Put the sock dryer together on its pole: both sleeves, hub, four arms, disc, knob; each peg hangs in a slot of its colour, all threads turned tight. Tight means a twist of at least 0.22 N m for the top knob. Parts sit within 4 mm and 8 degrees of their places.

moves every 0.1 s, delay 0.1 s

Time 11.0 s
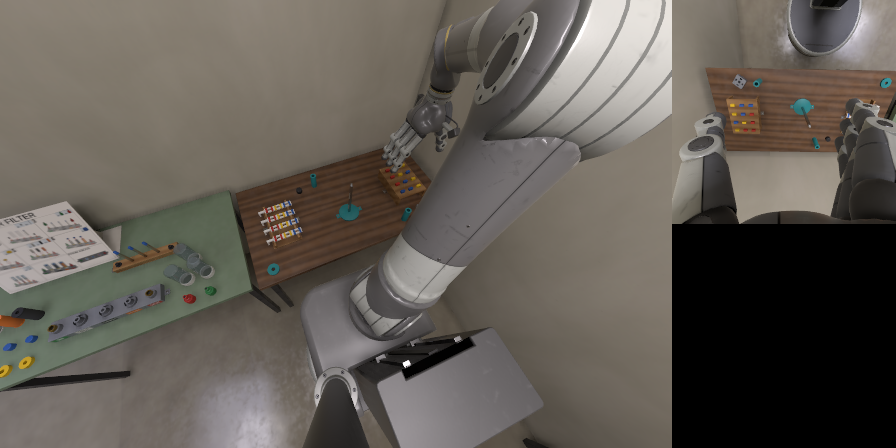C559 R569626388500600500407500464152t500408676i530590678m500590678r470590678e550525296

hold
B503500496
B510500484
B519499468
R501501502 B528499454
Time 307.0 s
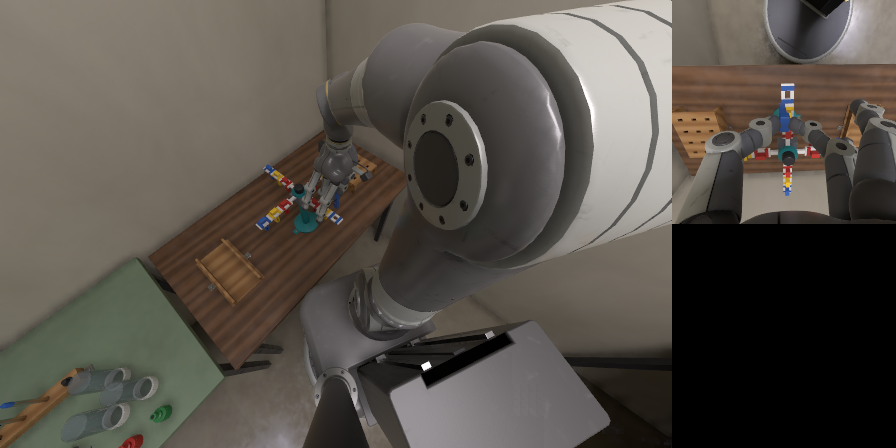C559 R506638354496600497433495426007t500484675i530595676m500515677r470595676e531521272

R499514498
R500507500
R500501500
hold
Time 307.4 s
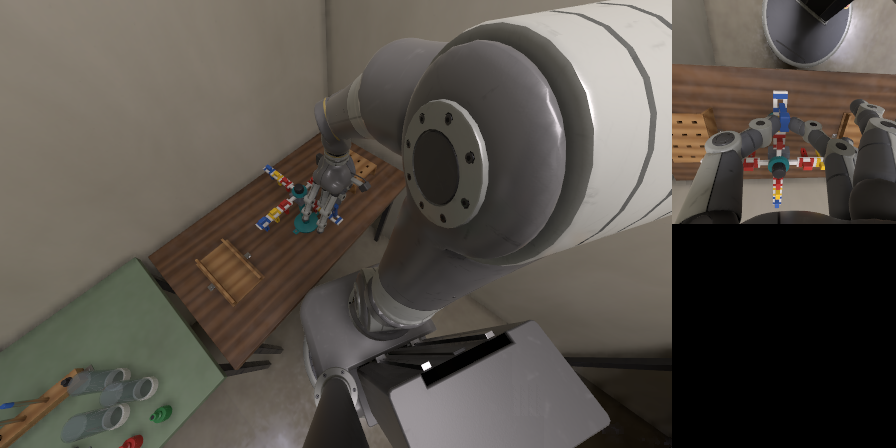C559 R506642352496600496434494425007t500484675i530595676m500515677r470595676e531521274

hold
R502501502499499502500
R503502503498498503500
R502504502
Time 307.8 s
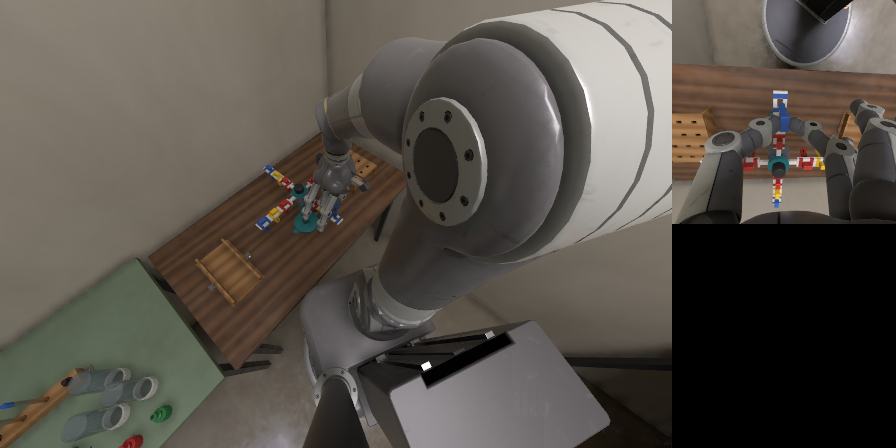C559 R506643352495600495435492424007t500484675i530595676m500515677r470595676e531521276

R501505501
R500505499
R500506500
R500509500
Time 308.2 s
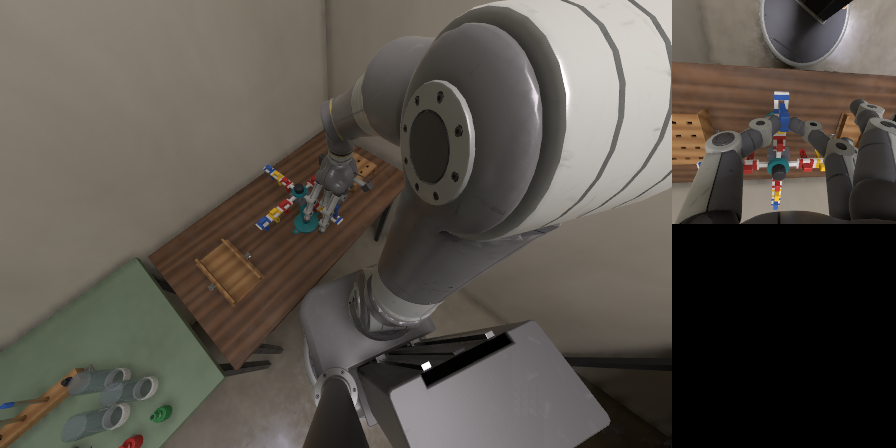C559 R506645353494600494436491424007t500484675i530595676m500515677r470595676e530521278

R500512500
R500515500
R500518499
R499520499
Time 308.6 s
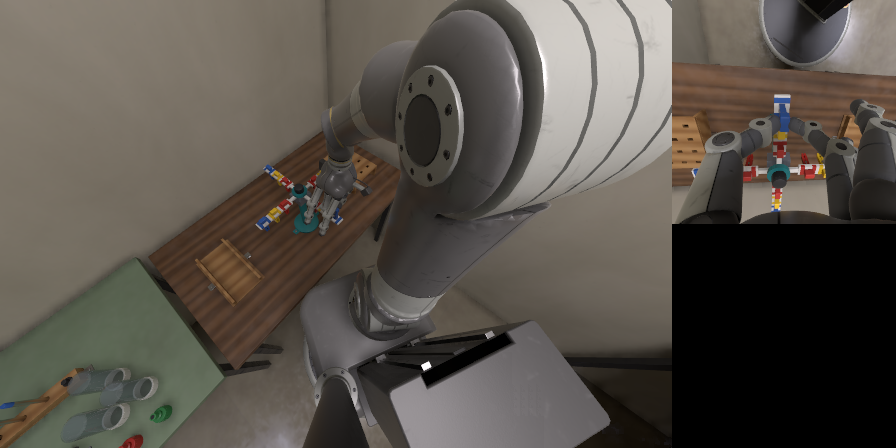C559 R506651353494600494436491424007t500484675i530595676m500515677r470595676e530521282

R499518499
R500514499
R500509499
R500505500
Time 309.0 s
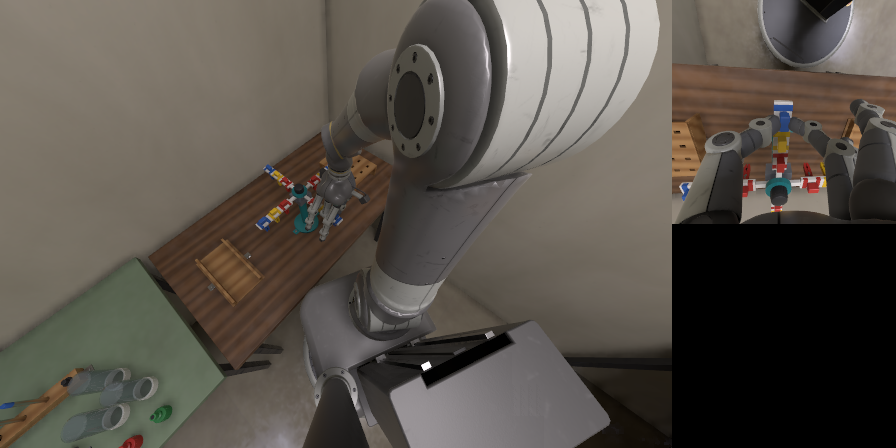C559 R506658352494600493436491424007t500484675i530595676m500515677r470594676e530522287

R500502500
hold
R500500500
hold
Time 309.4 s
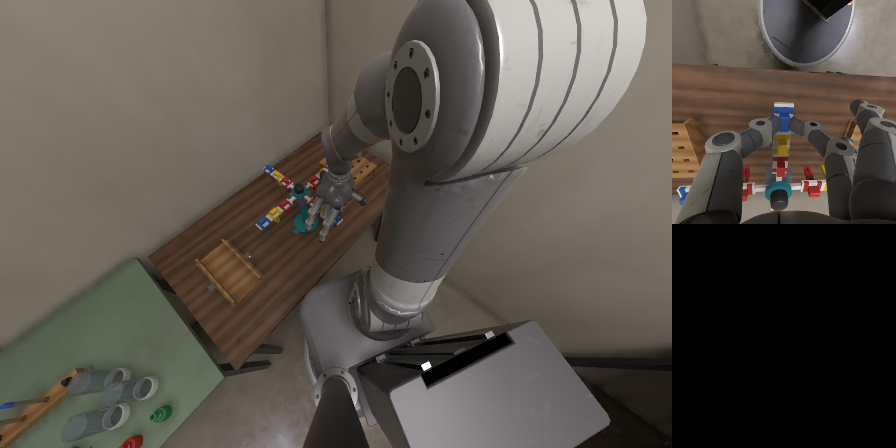C559 R506659352494600494436491424007t500484675i530595676m500515677r470594676e530522288

hold
Rt500516493m500476489
Rt500506498m500492497
Rt500499500m500501500
Rt500498500m500502500
Rt500497500m500502500
Rt500496500m500503500
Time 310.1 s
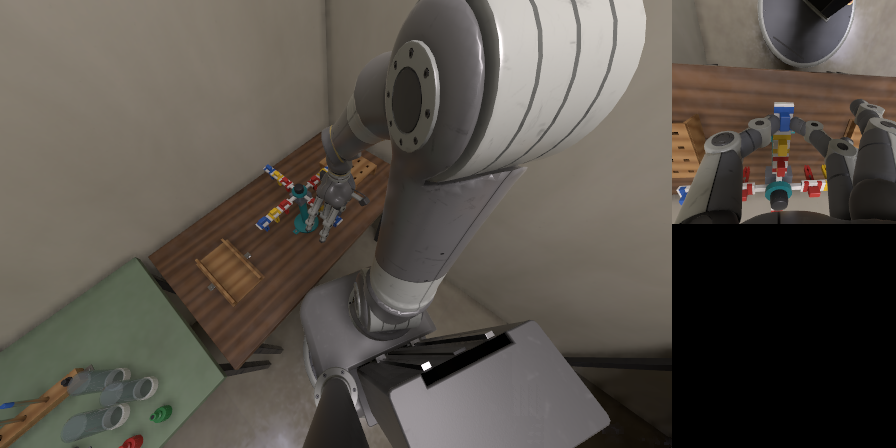C559 R506659352494600494436491424012t500482676i530595676m500518677r470594676e530522288

Rt500491500i500514493m500507500r500515492
Rt500493500i500520489m500506500r500517491
Ri500522487r500517490
Ri500516489m500501501r500516489
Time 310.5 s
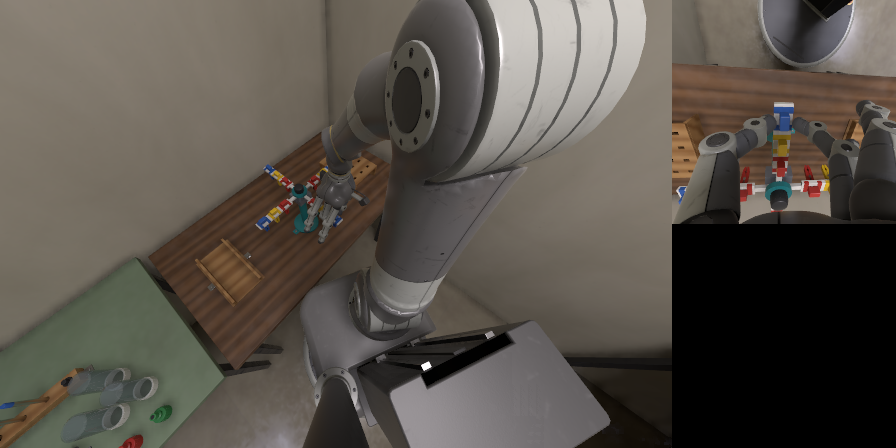C559 R506659352494600494436491424025t500475676i530609669m500523677r470608670e530522288

R500498500i500511491r500514490
R500489500r500511492
R500478501i500504496
R498467505r500502498
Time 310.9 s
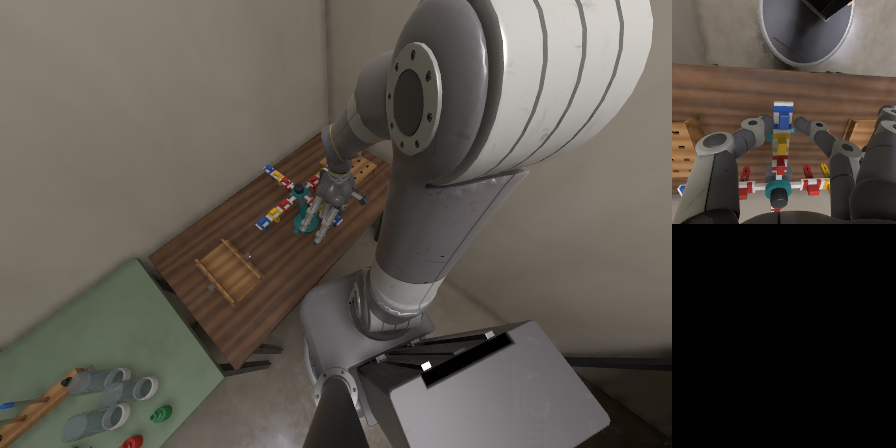C559 R506656352494600494436491424026t500474676i530622659m500524678r470623659e530522283

R496460511
R494458517499500500500
R493459521
R493465521
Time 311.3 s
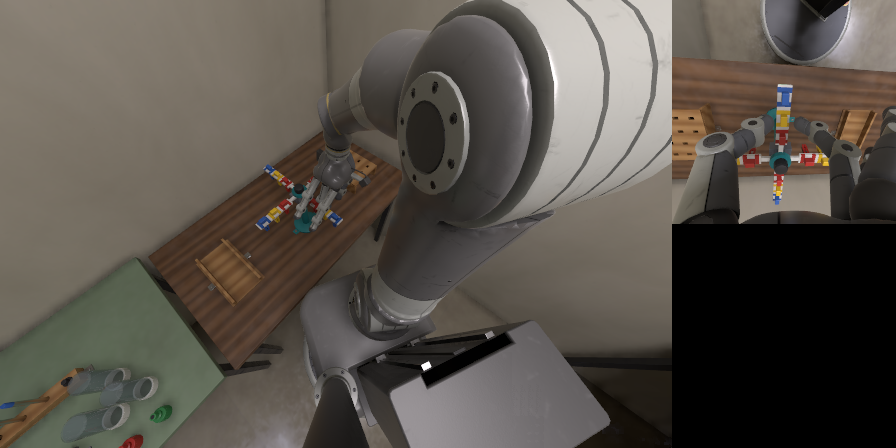C559 R504638358494600494436491424026t500474676i530624657m500524678r470624657e530521279

R494472519
R495484515
R496494511
R498499506
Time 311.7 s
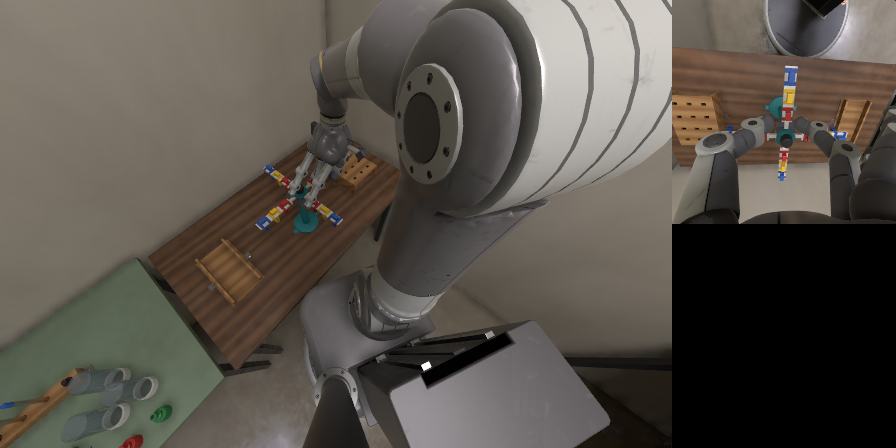C559 R501628365494600493436491424026t500474676i530624657m500524678r470625657e530521282

hold
hold
hold
hold
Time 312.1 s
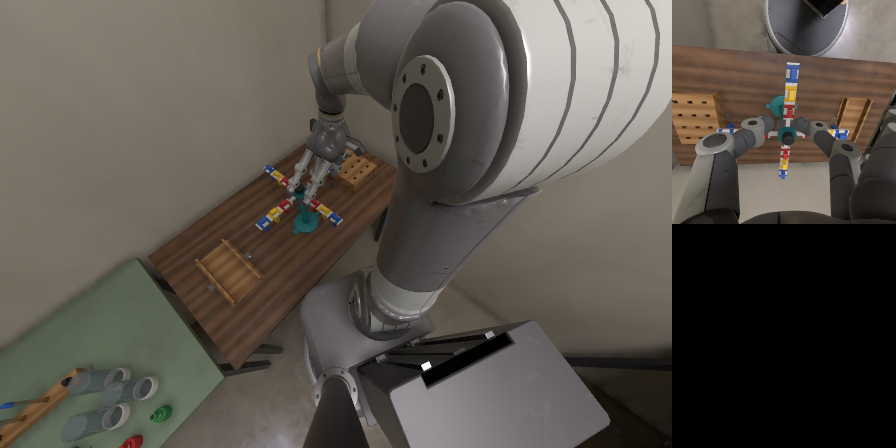C559 R501628366494600493436491424026t500474676i530624657m500524678r470625657e530522283

hold
hold
hold
hold
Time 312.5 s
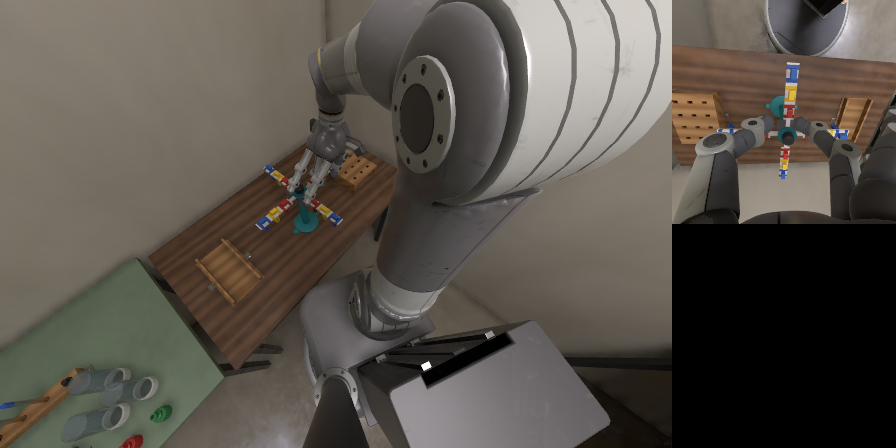C559 R501628366494600493436491424026t500474676i530624657m500524678r470625657e530521283

hold
hold
hold
hold
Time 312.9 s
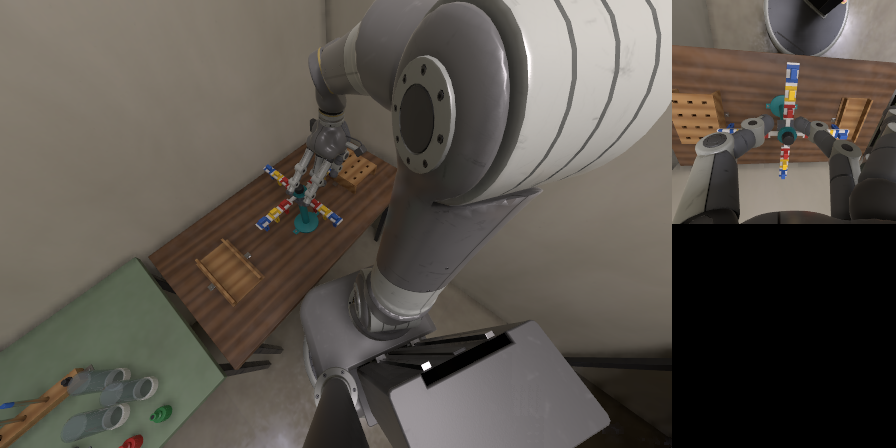C559 R501628366494600493436491424026t500474676i530624657m500524678r470625657e530521283

done
